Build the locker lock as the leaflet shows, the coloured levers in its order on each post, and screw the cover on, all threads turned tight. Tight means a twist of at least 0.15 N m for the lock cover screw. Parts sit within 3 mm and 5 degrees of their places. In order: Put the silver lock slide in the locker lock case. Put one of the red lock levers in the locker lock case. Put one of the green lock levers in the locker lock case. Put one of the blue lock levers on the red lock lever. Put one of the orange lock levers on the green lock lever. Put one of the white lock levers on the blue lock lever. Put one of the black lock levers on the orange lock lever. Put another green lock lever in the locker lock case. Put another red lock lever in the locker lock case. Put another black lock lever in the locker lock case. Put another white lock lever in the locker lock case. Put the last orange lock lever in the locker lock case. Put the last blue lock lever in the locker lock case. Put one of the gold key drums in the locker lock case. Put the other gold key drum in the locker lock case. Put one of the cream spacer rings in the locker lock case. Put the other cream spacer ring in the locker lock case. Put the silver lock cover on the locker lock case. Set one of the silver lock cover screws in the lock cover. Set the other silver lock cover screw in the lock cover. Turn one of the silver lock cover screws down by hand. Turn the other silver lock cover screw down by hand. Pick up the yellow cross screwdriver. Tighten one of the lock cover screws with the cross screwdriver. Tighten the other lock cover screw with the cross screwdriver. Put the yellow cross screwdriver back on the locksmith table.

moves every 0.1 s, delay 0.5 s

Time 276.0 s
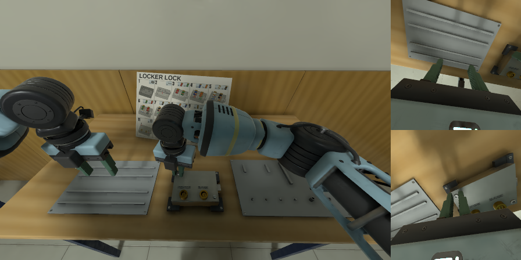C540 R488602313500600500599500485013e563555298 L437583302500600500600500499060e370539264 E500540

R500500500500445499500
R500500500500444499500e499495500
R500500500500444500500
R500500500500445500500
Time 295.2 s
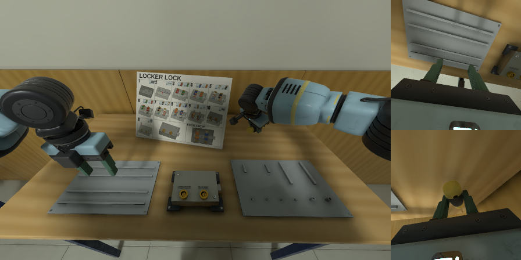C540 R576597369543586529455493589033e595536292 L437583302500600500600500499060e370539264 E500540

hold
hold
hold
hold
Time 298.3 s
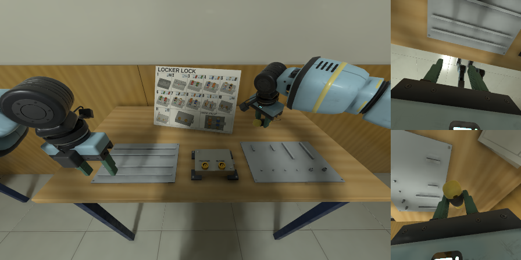C540 R572582359520597517455494589033e605529286 L437583302500600500600500499060e370539264 E500540

R468476464484498525500
R468479464484498525500
R469483466484498524500e511516496
R472487468485499523500e512517494
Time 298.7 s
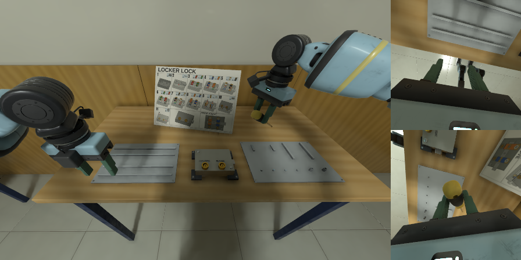C540 R560568347489599499454496589033e607527284 L437583302500600500600500499060e370539264 E500540

R477491474487499519500
R483496481490499515500
R488502486493499511500
R492506490495500508500
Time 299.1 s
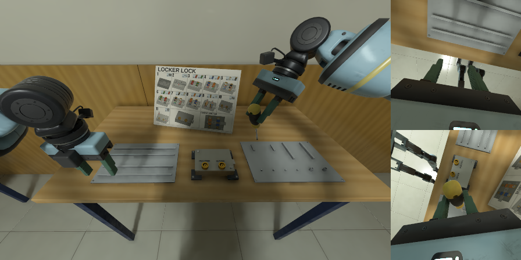C540 R546558332454586477452498588033e612531282 L437582302500600500600500499060e370538264 E500540

R495510494
R497512497499500502500
R499508499
R500503500
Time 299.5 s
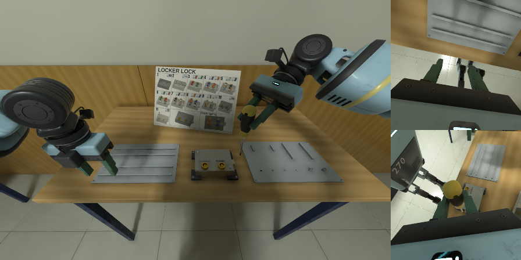C540 R535554321433564463451500587033e615539281 L437583302500600500600500499060e370539264 E500540

hold
hold
hold
hold
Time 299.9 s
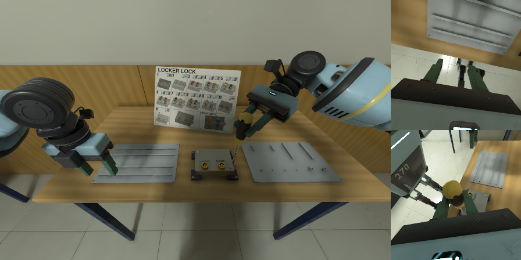C540 R533559318428557459451500587033e617544280 L437583302500600500600500499060e370539264 E500540

hold
R500504501
R499507501
R499508501
R499506500
R500504500
R500503500
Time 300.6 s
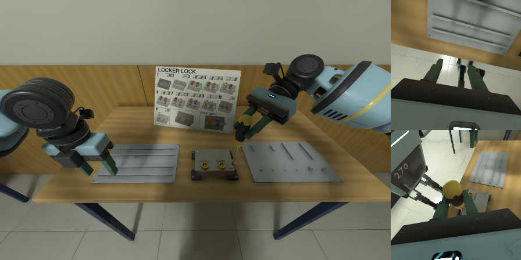C540 R533559318428557460451500587033e617544280 L437583302500600500600500499060e370539264 E500540

R500502500
hold
hold
hold
